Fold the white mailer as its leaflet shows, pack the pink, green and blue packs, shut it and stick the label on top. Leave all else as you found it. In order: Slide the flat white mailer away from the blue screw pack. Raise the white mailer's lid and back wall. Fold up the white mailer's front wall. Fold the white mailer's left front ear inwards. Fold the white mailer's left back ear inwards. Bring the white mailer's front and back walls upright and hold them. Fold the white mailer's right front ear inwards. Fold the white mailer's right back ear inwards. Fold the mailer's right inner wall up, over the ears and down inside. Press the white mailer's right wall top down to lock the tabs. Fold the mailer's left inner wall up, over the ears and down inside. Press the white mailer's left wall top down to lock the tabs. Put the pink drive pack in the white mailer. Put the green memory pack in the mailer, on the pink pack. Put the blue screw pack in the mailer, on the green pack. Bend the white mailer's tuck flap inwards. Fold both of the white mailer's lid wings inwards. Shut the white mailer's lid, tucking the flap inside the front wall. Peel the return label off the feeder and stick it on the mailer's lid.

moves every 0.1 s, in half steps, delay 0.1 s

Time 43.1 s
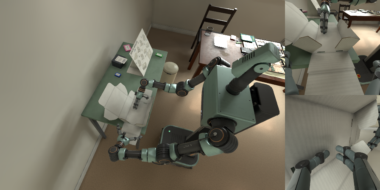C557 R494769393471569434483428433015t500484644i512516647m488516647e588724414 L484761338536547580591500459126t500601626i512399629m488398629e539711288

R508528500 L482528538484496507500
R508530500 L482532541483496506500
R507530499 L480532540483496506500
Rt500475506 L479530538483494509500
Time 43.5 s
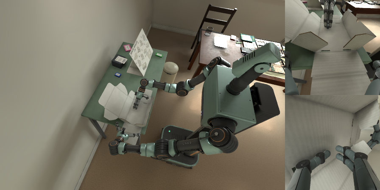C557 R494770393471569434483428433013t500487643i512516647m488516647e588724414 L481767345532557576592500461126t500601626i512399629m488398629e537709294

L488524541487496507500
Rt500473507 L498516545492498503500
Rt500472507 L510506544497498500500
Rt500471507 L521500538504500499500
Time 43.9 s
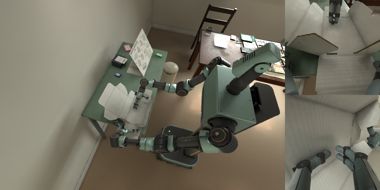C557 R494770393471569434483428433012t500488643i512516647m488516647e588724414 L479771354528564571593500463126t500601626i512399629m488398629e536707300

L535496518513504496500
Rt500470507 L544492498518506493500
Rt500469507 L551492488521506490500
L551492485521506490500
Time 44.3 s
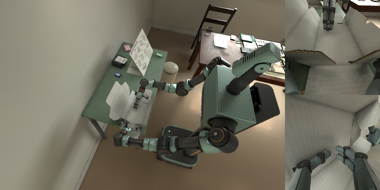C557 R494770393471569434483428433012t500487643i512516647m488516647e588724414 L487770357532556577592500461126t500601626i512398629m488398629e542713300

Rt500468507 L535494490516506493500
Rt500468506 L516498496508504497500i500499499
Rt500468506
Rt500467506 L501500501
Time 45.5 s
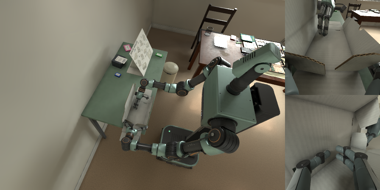C557 R494770393471569434482428433013t500486644i512516647m488516647e588724414 L495769358524547585596500473126t500601626i512395626m488398629e556723294

hold
Lt500499502m500502501
Rt500463505 L501502504t500490509i500502502m500511507
L499502504t500488510m500513508
Rt500463505 L494502506t500487510m500512507
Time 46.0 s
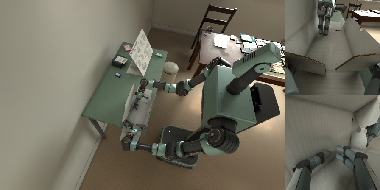C557 R494769393471569434482428433014t500486644i512516647m488516647e588724414 L494769358524547585596500473126t500597631i512396627m488403632e556723294

L492500506t500497502i500506505m500501501
Rt500464505 L489500506i500508506
L486500506t500499501i500510507m500503502
L486498506i500507505
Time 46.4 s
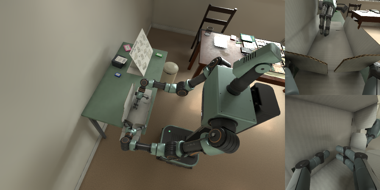C557 R494769393471569434483428433015t500485644i512516647m488516647e588724414 L493769358524547585596500473126t500592634i512400630m488405634e554722295

L486498506t500497502i500504503
L489500506t500495503i500503502m500503501
Lt500494503i500504502m500504501
Lt500495503m500503501
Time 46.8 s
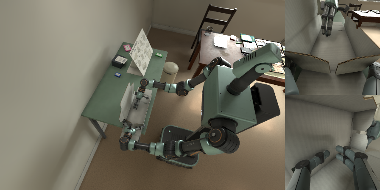C557 R494769393471569434483428433015t500485644i512516647m488516647e588724414 L491769358524547585596500473126t500591635i512403633m488410636e552721295

hold
Lt500496503i500503502m500501501
Lt500495503
Lt500494503i500503502m500502501
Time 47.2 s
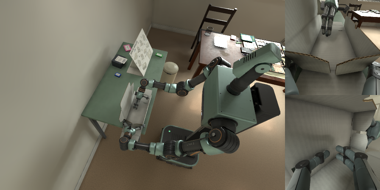C557 R494769393471569434483428433015t500485644i512516647m488516647e588724414 L491769358524547585596500473126t500590636i512405633m488412637e552721295

Lt500493504i500504503m500503502
Rt500465505 Lt500493504m500503502
L493500504m500504503
Lt500492505m500505503
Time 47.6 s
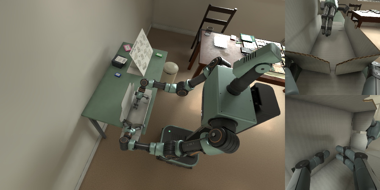C557 R494769393471569434483428433015t500485644i512516647m488516647e588724414 L491769358524547585596500473126t500588637i512406634m488414638e552721295

Lm500506503
Lt500490505i500504502m500507503
Lt500489506i500504502m500509504
Lt500488506m500509504
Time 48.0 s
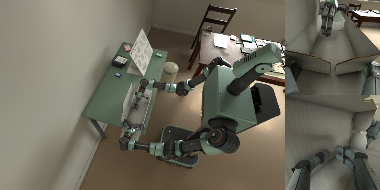C557 R494769393471569434483428433015t500485644i512516647m488516647e588724414 L491769358524547585596500472126t500587637i512409635m488415639e552721295

Lt500487507i500503502m500510505
Li500502501m500511505
R506530500t500474506i500498500m500498500 Lt500486507i500502501m500513506
R506502506t500496504i500494500m500494500 Lt500485507m500514506
R506460514t500501503 Lt500484507i500502501m500516506
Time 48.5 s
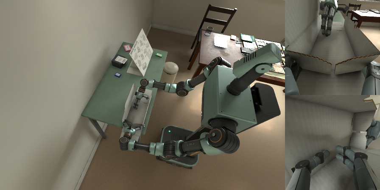C557 R494769393471569434483428433015t500485644i512516647m488516647e588724414 L491769358525547585596500472126t500587638i512411636m488417640e552721295

R526440531499498496500t500505500i500494500m500494500 Lt500483508i500502501m500517507
R554438548499494496500t500510499i500494500m500494500 Lt500483508m500519508
R578454557500492494500t500509499i500494500m500494500 Lt500483508i500503502m500521508
R581460560499492493500t500507499i500495499m500495499 Lt500483508m500524509
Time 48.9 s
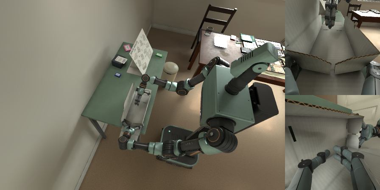C557 R499760399474570433481429433006t500487646i512509647m488509647e592726418 L490769359525547585596500472126t500585639i512411636m488416639e552721296

R584468557499494493500t500503499i500497499m500497499 Lt500482507i500504502m500526509
R587474555500494494500t500508496i500493497m500493497
R592482543499496496500t500514493i500489495m500489495 Lt500483507i500503502m500527510
R598492532t500519490i500485493m500485493
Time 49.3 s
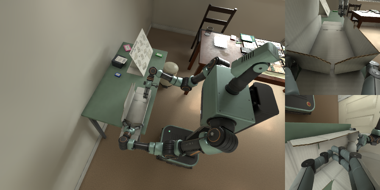C557 R517752412480571432481430432000t500494645i512504646m488504646e604728431 L490769359525547585596500472126t500584639i512411636m488416639e552721296

R589518523t500511494i500491496m500491496 Li500502501m500529510
R569548521t500504498i500497499m500497499
R540562517t500499500i500501500m500501500
R514560508
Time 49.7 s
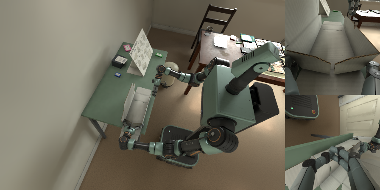C557 R535756417481571432481429432000t500496644i512502646m488502646e623727441 L491769359524547585596500472126t500584639i512411636m488416640e552721296

R500540503
Ri500499500m500499500
hold
R501498499 Lt500484507i500501501m500530510
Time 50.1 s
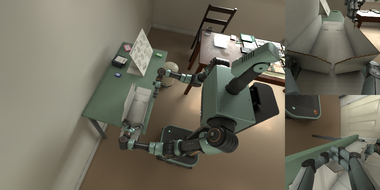C557 R537765419481570431481429432000t500495644i512504646m488504646e625728440 L490769359524547585596500472126t500585639i512411636m488416640e552721296

hold
R501500499
hold
R501500499
Li500501500
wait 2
R473498510
R444500520500498500500
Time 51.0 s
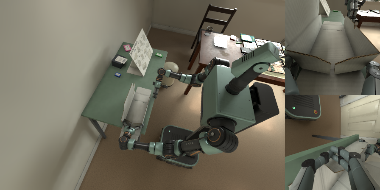C557 R537765419481570432481429432000t500495644i512503646m488503646e625728439 L490769359524547585596500472126t500585639i512411636m488416640e552721296

R428500513t500502500
R429500495
R432500478i500498499m500498499
R436504465
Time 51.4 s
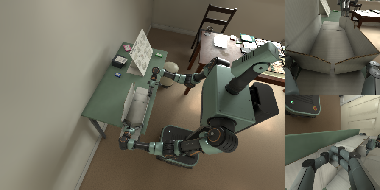C557 R523765421482570431482429432000t500495645i512503646m488503646e610727437 L490769359524547585596500473126t500585639i512411636m488416640e552721296

R440510458
R447512454m500499500
R467514442
R488516429t500502499
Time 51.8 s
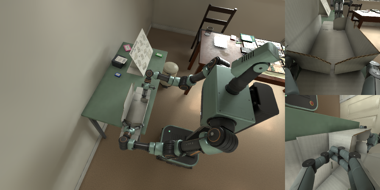C557 R511767413482570431482429432000t500494645i512502645m488501645e597726429 L490769358524547585596500473126t500585639i512411636m488416640e552721295

R515514425i500501501 Lt500485507
R529504445
R511498500
R485490558
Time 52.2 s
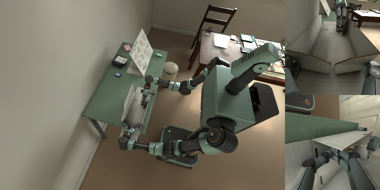C557 R512770399482571431482429432000t500495645i512503646m488503646e599728419 L490769358524547585596500472126t500585638i512411636m488416640e552721295

R489486591500504500500 Lt500487506i500515508m500527509
R508484598500512500500
R521488593500528500500 Li500512506m500526509
R516494592500540500500 Li500508504m500524508
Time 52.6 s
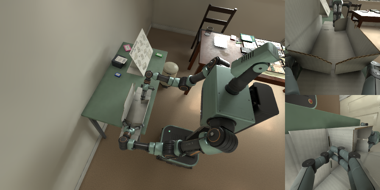C557 R510768415479571432479429433000t500495645i512503646m488503646e599726430 L490769359524547585596500472126t500587637i512416638m488418641e552721295

R498496588500540500500
R474492578501534501500
R444492560501520501500
R423490542500508500500
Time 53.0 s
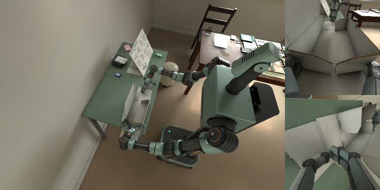C557 R509766434462571441461429441000t500495645i512503646m488503646e606724442 L490769359524547585596500472126t500588637i512416639m488419641e552721295

R411488528
R414490513
R426494478501500501500 Lm500522507
R444500445
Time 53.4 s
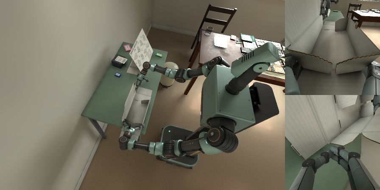C557 R491765441460570441459429443000t500495645i512503646m488503646e587715443 L490769359524547585596501472126t500588637i512416639m488419641e552721295

R469502452
Li500508504
hold
hold
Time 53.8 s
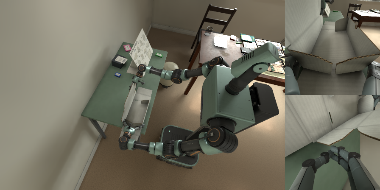C557 R483765434460571442459429442000t500495645i512503646m488503646e580713438 L490769359524547585596501472126t500588637i512417639m488419641e552721296

hold
hold
R501496499
Li500509505
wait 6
R531498488 Li500511505m500521507
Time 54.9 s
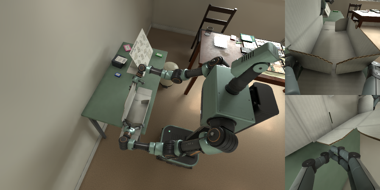C557 R483765434459571442459429442000t500495645i512503646m488503646e580713438 L490769359524547585596501472126t500588637i512416639m488419641e552721295

R559498477
R566500464
R555500453
R545504443
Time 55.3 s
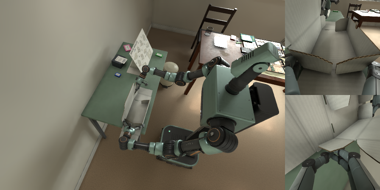C557 R492765430459571442459429442000t500495645i512503646m488503646e591721436 L490769359524547585596501472126t500589636i512417640m488420641e552721295

R536508437
R529512433
R518514433
R495516434
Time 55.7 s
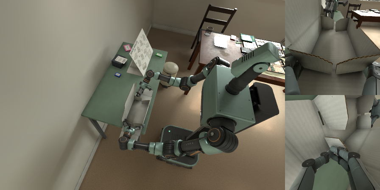C557 R500766417459571442459429442000t500494645i512502646m488503646e601727428 L490769358525547585596501472126t500589636i512418640m488420642e552721295

R470516439
R449510455
R443502469
R463498486
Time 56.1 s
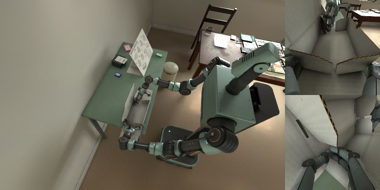C557 R495770405459570442459429442000t500494645i512503646m488503646e596727418 L490769358524547585596501472126t500589636i512418640m488420642e552721295

R493498499
R533494524 Li500512506
R564486546
R564472563
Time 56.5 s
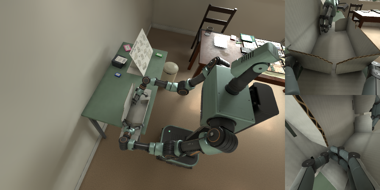C557 R493769405459571442460429442000t500494645i512503646m488503646e594727418 L490769359523547585596501474126t500588637i512417639m488419641e553721295

R544454569
R524428549501498501500
R513412515503496506500
R496410482510488521500
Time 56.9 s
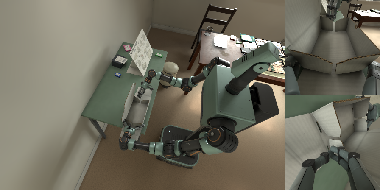C557 R503760418459571442460429442000t500494645i512503646m488503646e603728429 L490769359524547585596501473126t500589636i512417640m488420641e552721295

R478414459519478538500
R468426444524472552500
R461430437527470558500
R459434437527470558500
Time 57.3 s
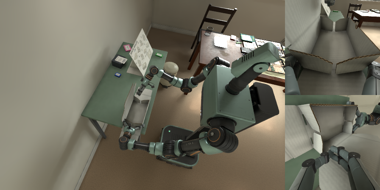C557 R499742410450566444487431429000t500494645i512503646m488503646e602728424 L490769359524547585596501473126t500589636i512417640m488420641e552721295

R457436441527472555500 Li500513506
R456462471516484535500
R453488499506494514500
R449502515
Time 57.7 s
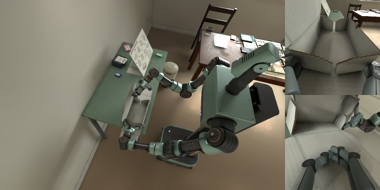C557 R489730399438555445524446419000t500494645i512503646m488503646e597728412 L490769359524547585596501473126t500589636i512417640m488420641e552721295

R448502516t500503499i500498499m500498499
R453502513
R465500510
R480500506
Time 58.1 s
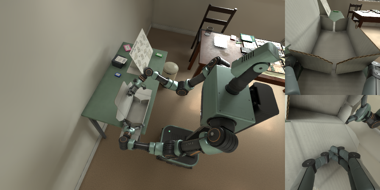C557 R479731402437555444525447419000t500495645i512503646m488503646e588724416 L490768359524547585596500473126t500589636i512417640m488420641e552721295

Rm500498499
Rt500502499
Rt500503499m500497499 Li500514506
Ri500497499
Rt500504498i500497498
Rt500503498
R514498497i500498499
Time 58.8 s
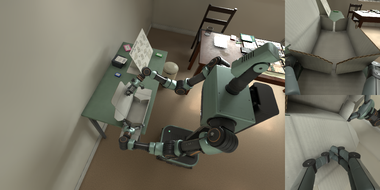C557 R476731403437555445525447419000t500496645i512503646m488503646e586723416 L490768359524547585596500473126t500589636i512417640m488420641e552721295

R551494488499500499500t500497500i500503500m500502500 L504506499
R588494488499498496500t500490501i500510501m500510500 L504508499
R602500505494498492500t500487501i500513501m500513500 L504510499
R599510528491496486500i500511500 L508512497
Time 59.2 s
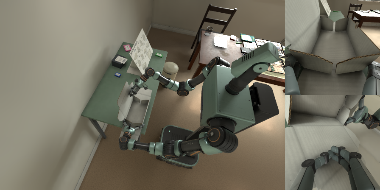C557 R486730401438555444524446419000t500493645i512506646m488506646e594727415 L490769359523547585596501473126t500589636i512418640m488420642e553721295

R594518545487494482500t500494500i500507500m500507500 L518512496
R588518553486492480500 L531512491
R587518555486492480500 L542512488499502499500
R588520556486492477500 L547512487
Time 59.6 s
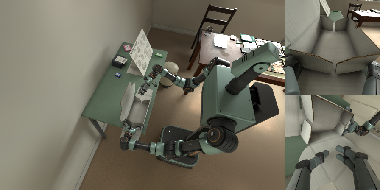C557 R505733409446557438520437425018t500482645i512517647m488517646e609729429 L492769358524547585596501473126t500589636i512418640m488420641e555723295

R588520556486494477500 L548512485499502499500i500515506
R587520555487494479500 L548512485
R587522555486494480500 L548512485499504499500
R582528553486492480500 L548512485
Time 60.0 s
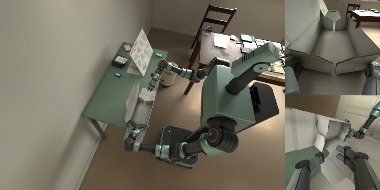C557 R524738421459558430512428432019t500482645i512517647m488517646e625722450 L501769356524547585596501472126t500589636i512418640m488420641e564727291

R578540555486492480500 L541512487
R573548552487494479500 L531512488
R567556552487494479500 L518512493
R563560550489494480500
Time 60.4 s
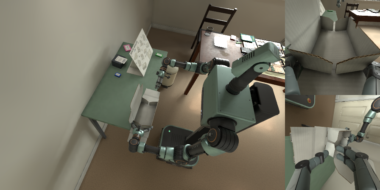C557 R542746433471556422504420441019t500482645i512517647m488517646e637713462 L508769355525547585596501471126t500589636i512418640m488420641e570729289

R563564550489494480500
R558568546487494482500
R543580534491496486500
R521590518496496490500
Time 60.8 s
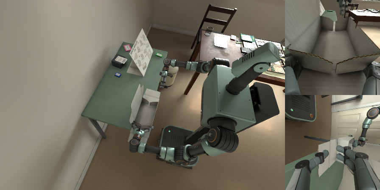C557 R555760444482551416495414449019t500482645i512517647m488517646e637712463 L509769355525547585596501471126t500589636i512418640m488420641e571729289

R501592501
R487586490
R486562486501500499500
R489536489
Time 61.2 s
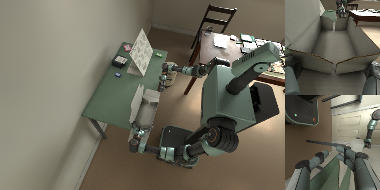C557 R557779446485549414492413451019t500482645i512517647m488517646e627719455 L509769355525547585596501471126t500589636i512418640m488420641e571729289

R494514494
hold
hold
Lt500484508i500515507
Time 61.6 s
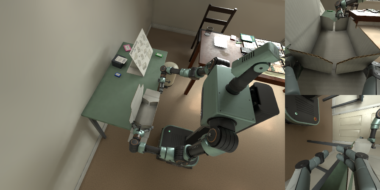C557 R555784444485549414491413451019t500482645i512517647m488517646e623721453 L509769355525547585596501471126t500589636i512418640m488420641e571729289

R500498494
R497496483500502500500
R496488476500504500500
R497470480
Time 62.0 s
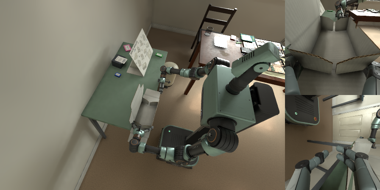C557 R555784443485550415491413451019t500482645i512517647m488517646e624721453 L509769355525547585596501471126t500589636i512418640m488420642e571729288

R494450483501502501500m500503501 L507512496i500517507
R493436479506500500500m500506502
R491428472507500499500m500508503
R488428466507500499500m500509503
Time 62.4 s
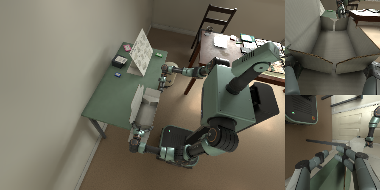C557 R554775441483551416490414450016t500482645i512517647m488512645e631720455 L509769354525547585596501471126t500589636i512418640m488420641e571729288

R488432463507500499500m500508503
R483434458508500497500m500506502
R477440458508500497500
R463448458507502499500
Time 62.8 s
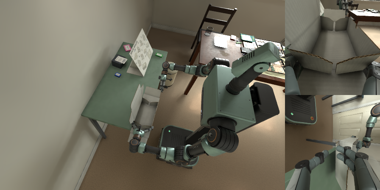C557 R552761434484556419489417445020t500482645i512517647m488519648e636717457 L509769354525547585596501471126t500589636i512418640m488420641e571729288

R452456461506504500500
R445466465504504499500m500501500
R442474468503504500500m500500499
R439482471503506500500
